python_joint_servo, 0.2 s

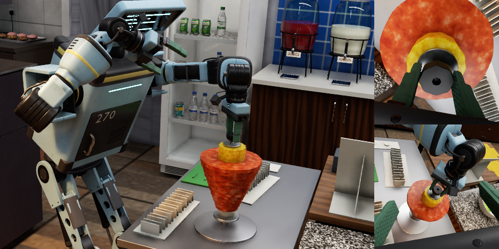R joints 119 48 -45 112 107 -71 146, 451 -113 588, 36 80 -49, 81 -1 58, 110. L joints 125 9 -87 60 -84 100 110, 595 54 342, 0 0 -100, -85 53 0, 41. Torso joints 423. Base. Camera 1389 -1296 869, -56 77 -30, 80 60 5
right.servo_j([2.077, 0.840, -0.791, 1.961, 1.868, -1.244, 2.547])
right.gripper.move(0.110)
left.servo_j([2.183, 0.155, -1.511, 1.049, -1.461, 1.738, 1.916])
left.gripper.move(0.041)
torso.move(0.423)
base.move(0.000, 0.000, 0.000)

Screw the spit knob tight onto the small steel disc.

right.servo_j([2.076, 0.840, -0.792, 1.960, 1.868, -1.244, 2.546])
left.servo_j([2.175, 0.148, -1.496, 1.033, -1.472, 1.751, 1.419])
left.gripper.move(0.031)
